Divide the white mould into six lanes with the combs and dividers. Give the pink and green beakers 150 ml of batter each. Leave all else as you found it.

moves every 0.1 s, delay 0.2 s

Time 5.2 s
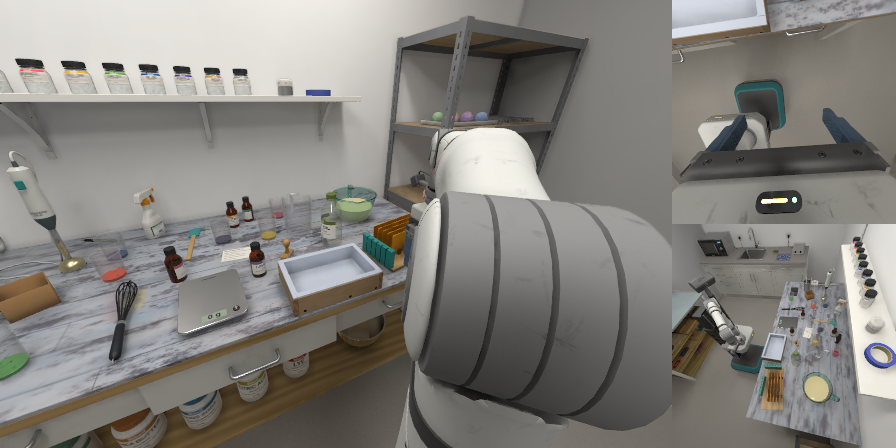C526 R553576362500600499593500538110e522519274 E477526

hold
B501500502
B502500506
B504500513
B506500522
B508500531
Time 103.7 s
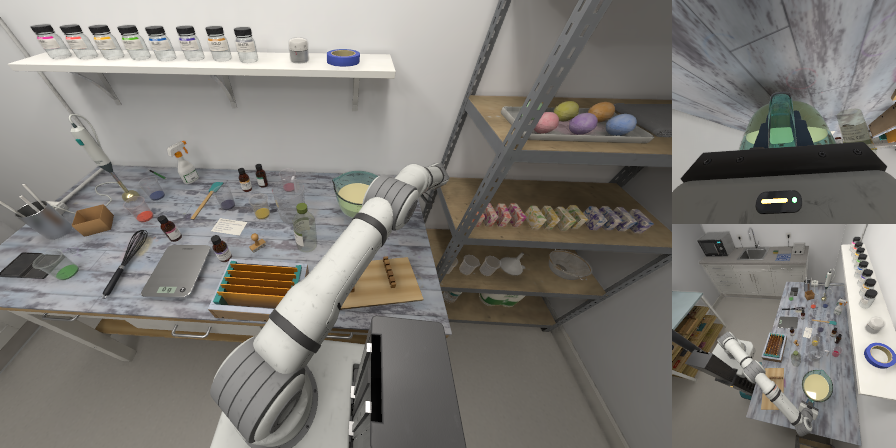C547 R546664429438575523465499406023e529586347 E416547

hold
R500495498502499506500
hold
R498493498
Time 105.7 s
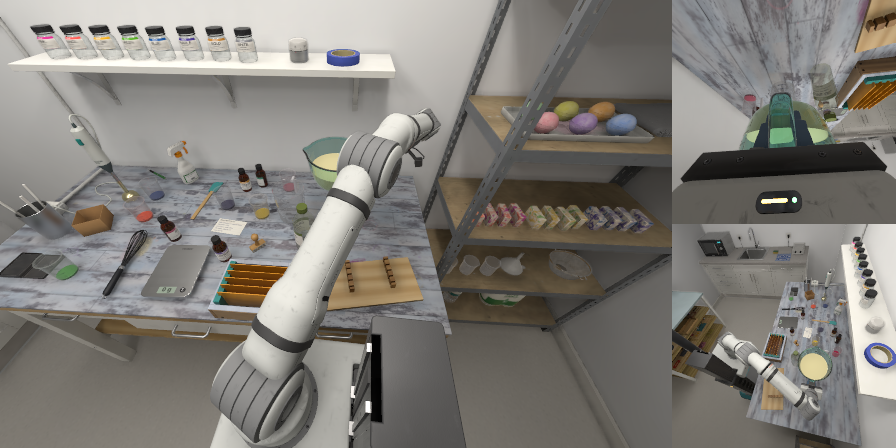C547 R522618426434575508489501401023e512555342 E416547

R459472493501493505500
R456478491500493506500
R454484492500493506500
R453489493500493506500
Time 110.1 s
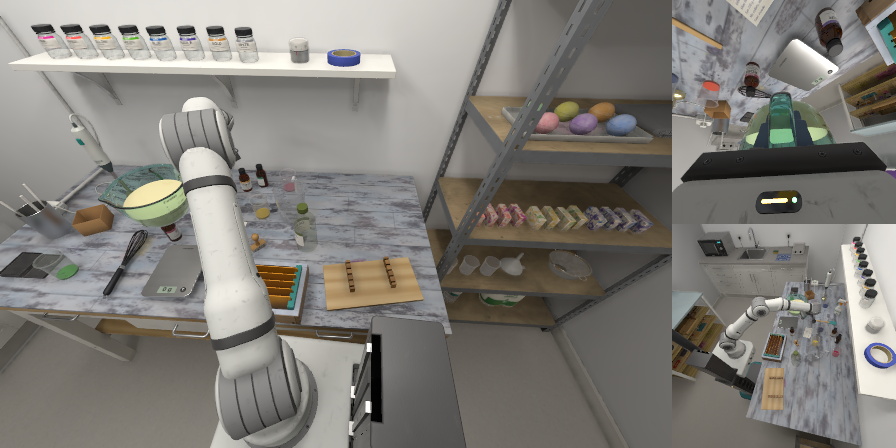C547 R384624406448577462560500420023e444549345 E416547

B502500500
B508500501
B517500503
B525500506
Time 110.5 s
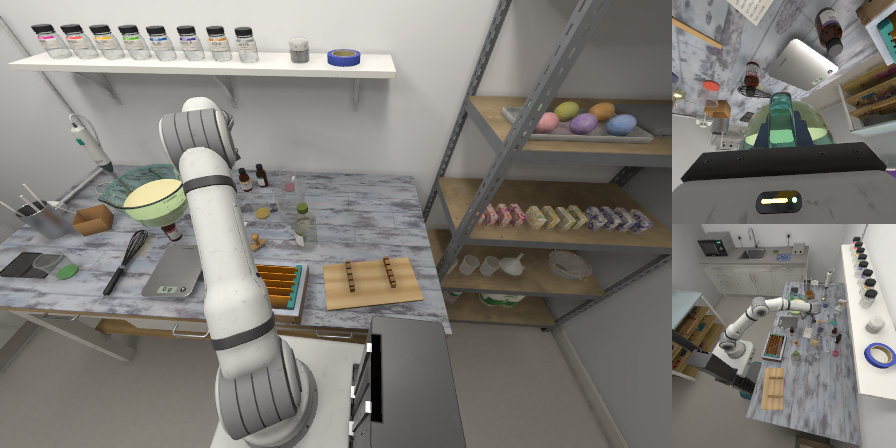C547 R384624406448577462560500420023e443549345 E416547

B533500509
B539501512
B544501513
B547501514
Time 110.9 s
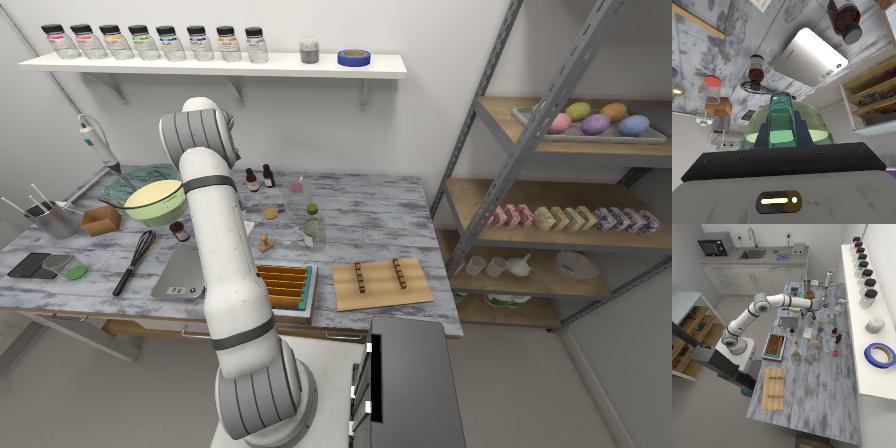C547 R384624406448577462560500420023e441549345 E416547

B549502514
B549502513
B547502511
B543503509
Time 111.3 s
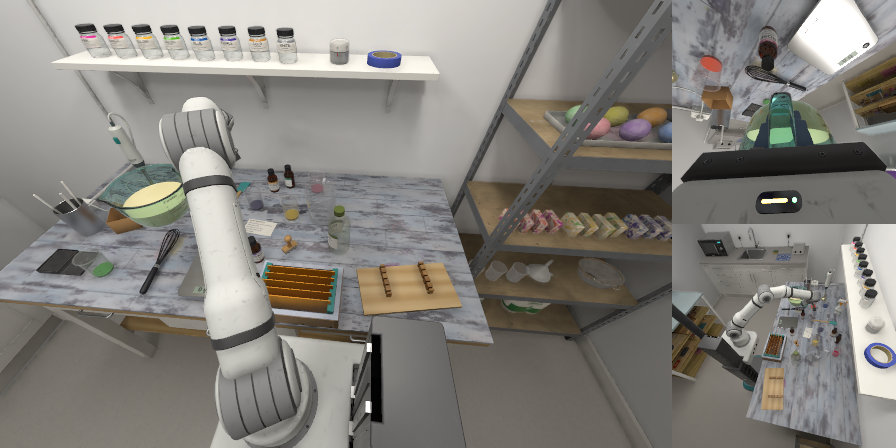C547 R384624406448577462560500420023e441549345 E416547

B537503507
B530504501
B522504496
B513505492
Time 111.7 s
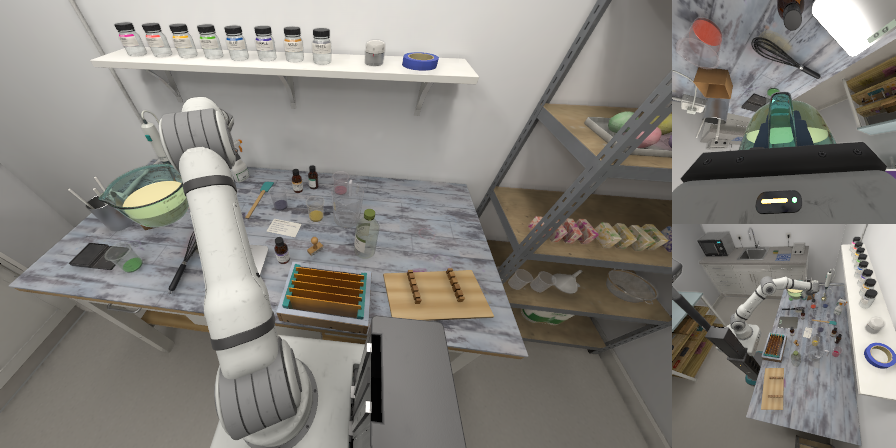C547 R384624406448577462560500420023e443549345 E416547

hold
hold
hold
hold
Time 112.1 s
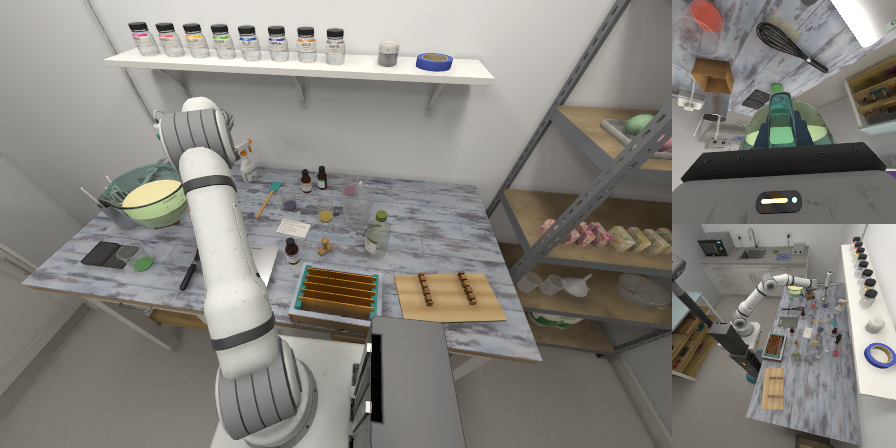C547 R385624407448577462560500420023e444549345 E416547

hold
hold
hold
hold
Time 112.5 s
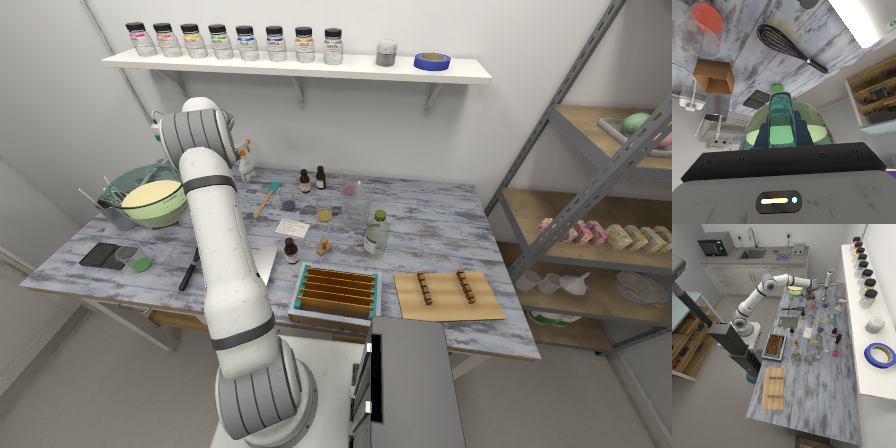C547 R384624406448577462560500420023e444549345 E416547

hold
R500495500 B500500500
R498495501
R493495503497499504500
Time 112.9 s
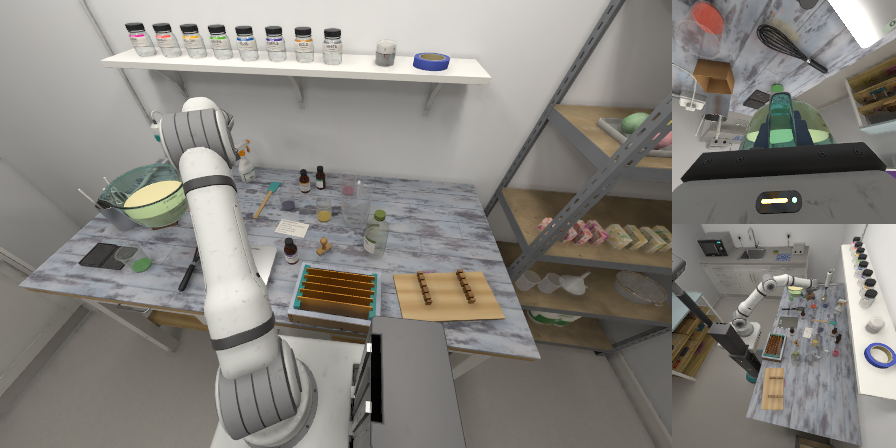C547 R384624407448577462560500420023e444549345 E416547

R487495504498498503500
R482498505499498502500
R479503506499498502500
R480512507500497501500
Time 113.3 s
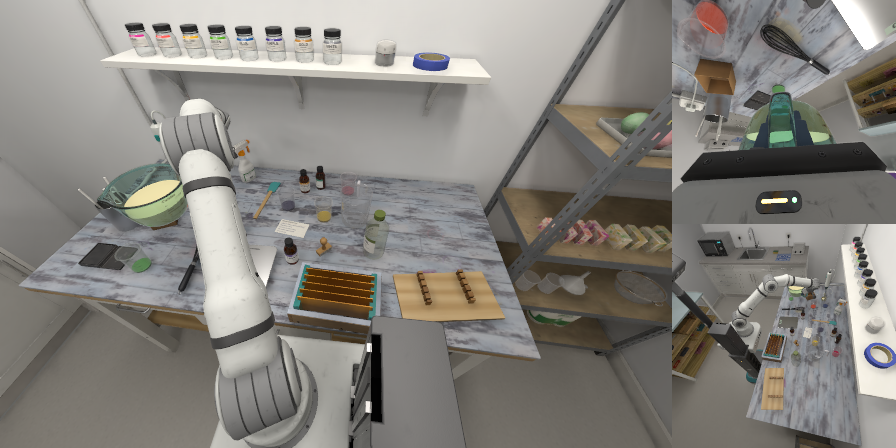C547 R380625409451578462561500421023e440553347 E416547

R482519507500496501500
R485523505501496500500
R488523502501497500500
R490520499501498500500
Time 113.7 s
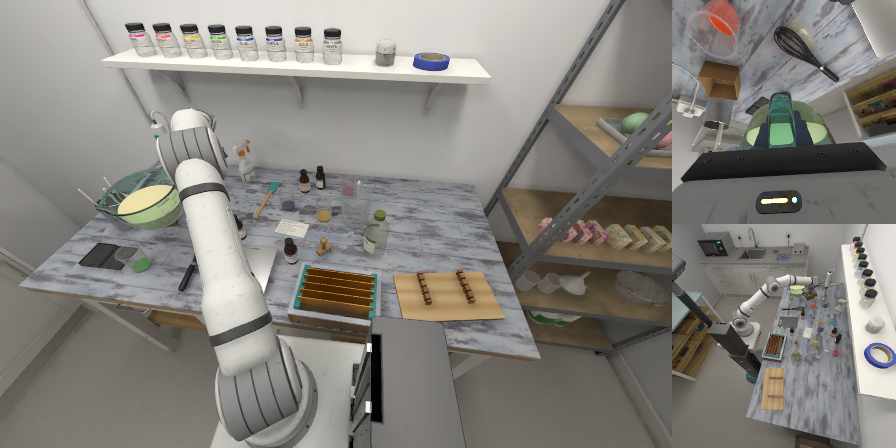C547 R372633412458583465565501424023e433562350 E416547

R492515497500498500500
R494509495500498500500
R495504495500499500500
R496499494500500501500
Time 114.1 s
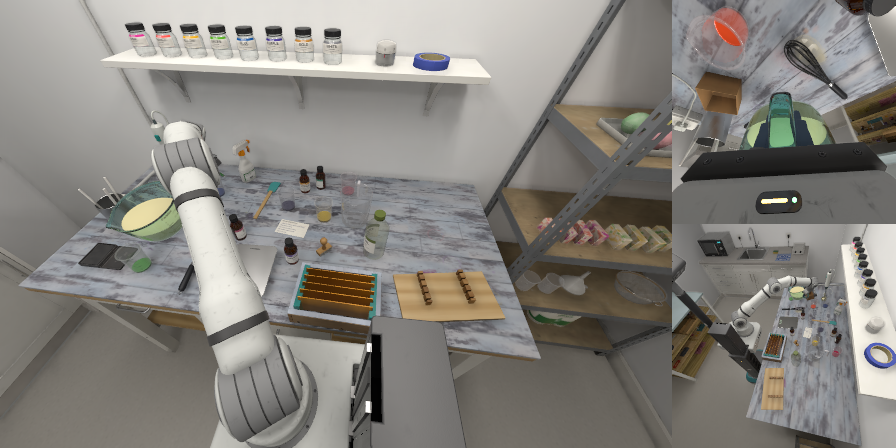C547 R368644412466589470568501426023e428565349 E416547

R497497495498500502500
R500496496497500502500
R500495497
hold
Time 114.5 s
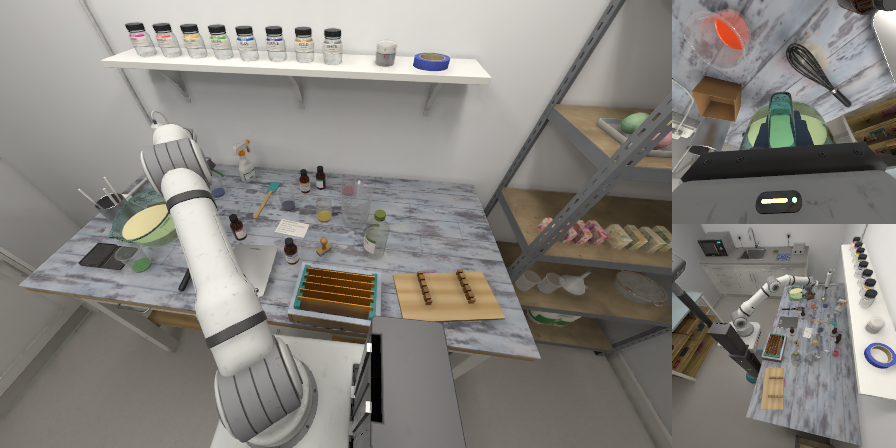C547 R366646411471592475568501427023e426564348 E416547

hold
hold
hold
hold
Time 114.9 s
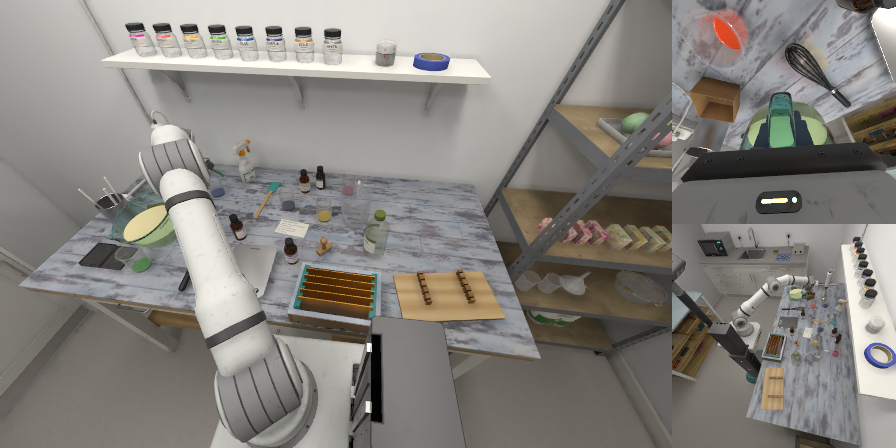C547 R366646411472592475568501427023e426564347 E416547

hold
hold
hold
hold
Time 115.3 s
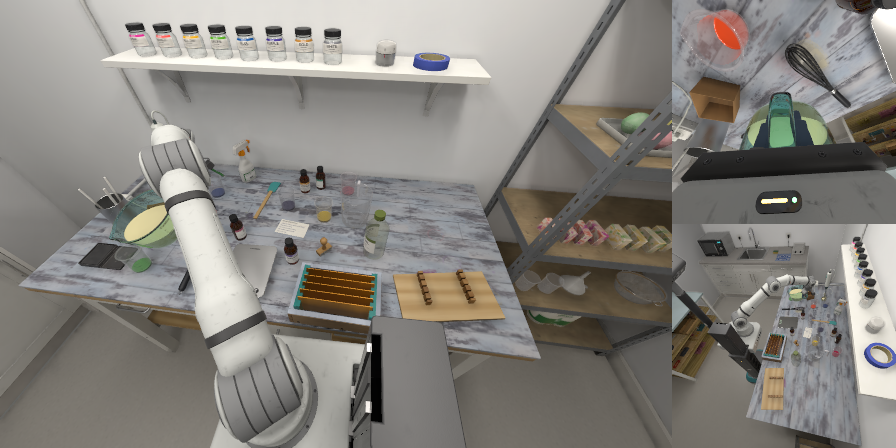C547 R366646411472592475568501427023e426564347 E416547

hold
R501493499497500504500
R501493499497500503500
R501492499498500503500
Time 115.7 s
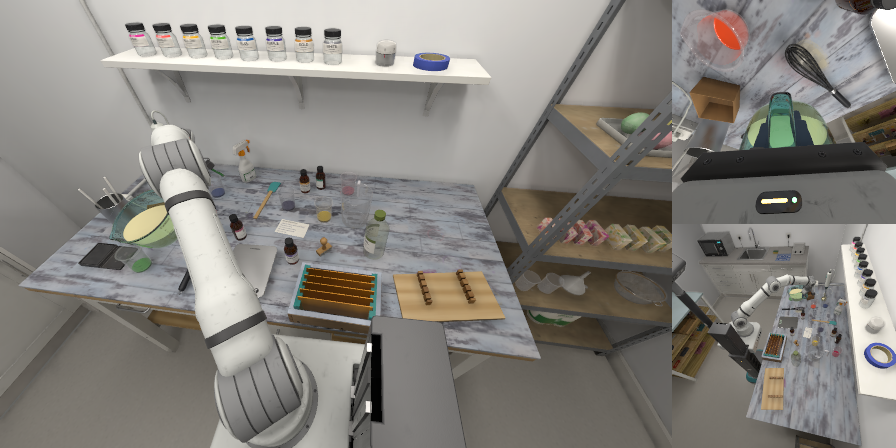C547 R366646411472593475568501427023e426564347 E416547

R501492498498500503500
R502491498498500502500
R502491498498500502500
R501492499498500502500
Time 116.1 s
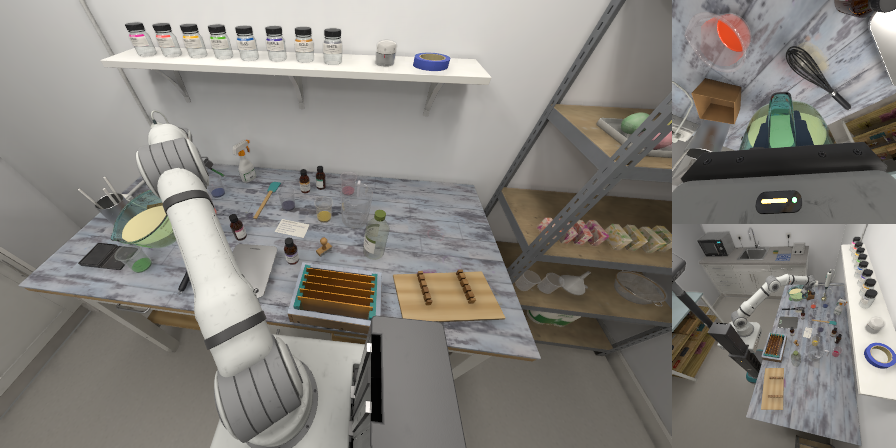C547 R366646411474594478568501427023e426562346 E416547

R501492499498500503500
R501492498498500502500
R501492498498500502500
R501492498498500502500
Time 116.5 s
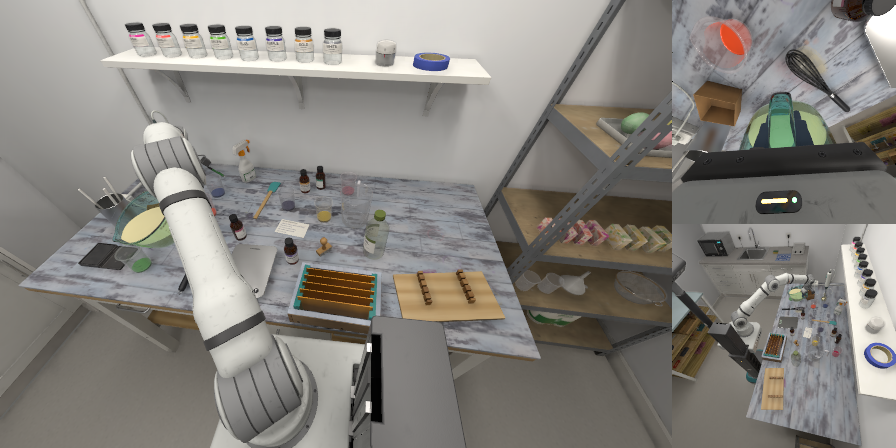C547 R366645411477595480568501427023e425561345 E416547

R501492498498500502500
R501491498498500502500
R501491498498500503500
R501491498498501503500
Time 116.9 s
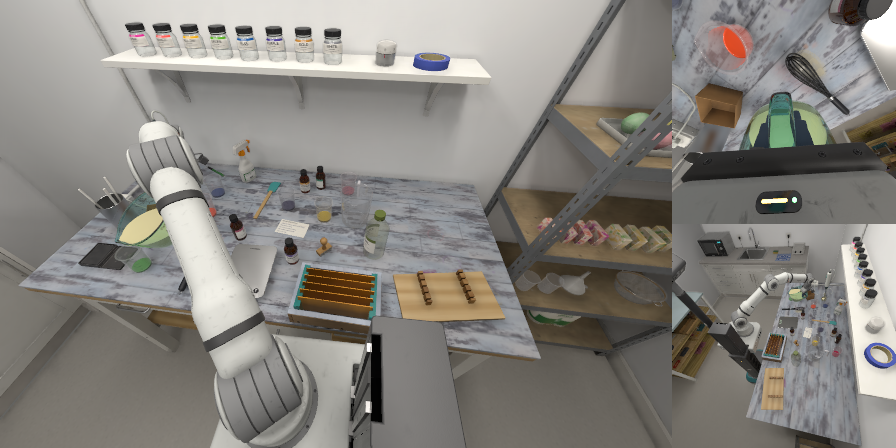C547 R366644411481597483568501427023e424560344 E416547

R501492498498501502500
R500492497498500502500
R500492497498499502500
R501491498
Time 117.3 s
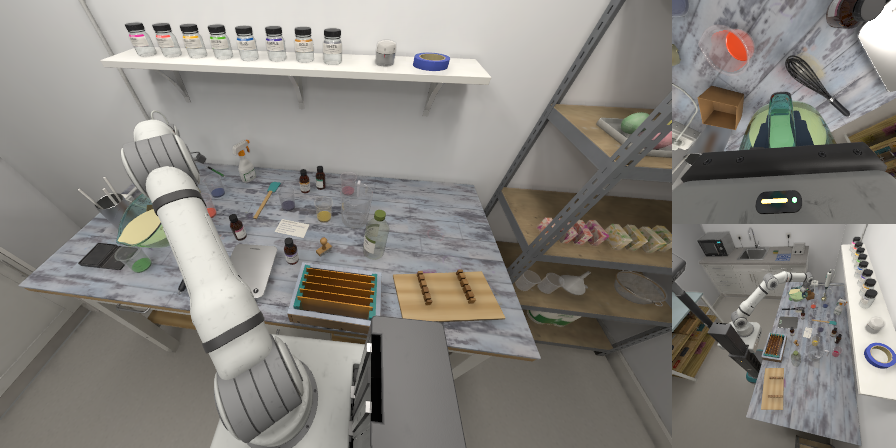C547 R366643411484598486568501427023e424559343 E416547

R501490498497500503500
R500491498497501503500
hold
R500493497497500504500
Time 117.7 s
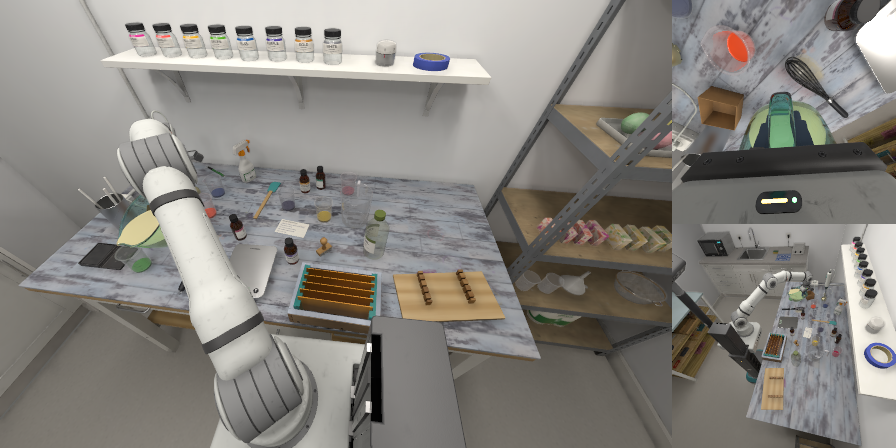C547 R366642411486598488568501427023e423558342 E416547

hold
hold
hold
hold
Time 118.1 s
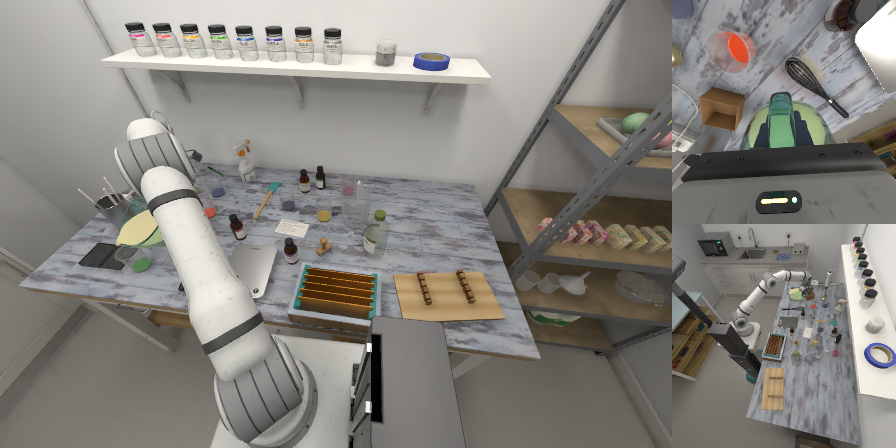C547 R366642411487598489568501427023e423558342 E416547

hold
hold
hold
hold
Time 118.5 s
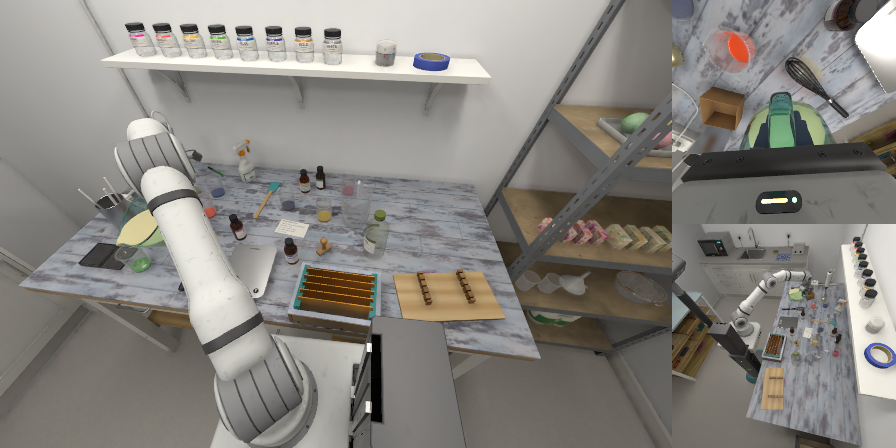C547 R366642411486598489568501427023e423558342 E416547

hold
hold
hold
hold
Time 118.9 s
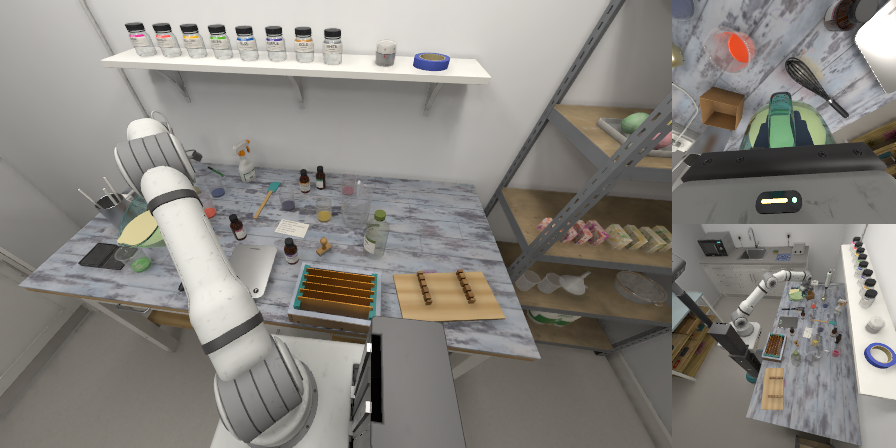C547 R366642411486598489568501427023e423558342 E416547

hold
hold
hold
hold
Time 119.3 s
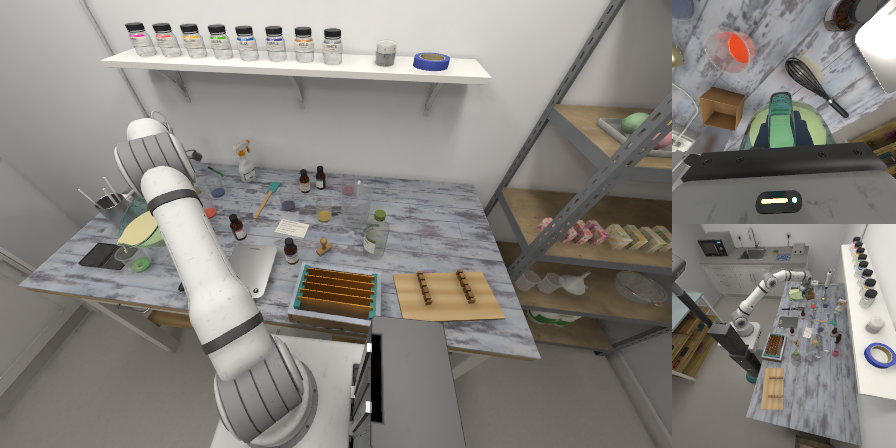C547 R366642411486598489568501427023e423558342 E416547

hold
hold
hold
R501493498497500503500
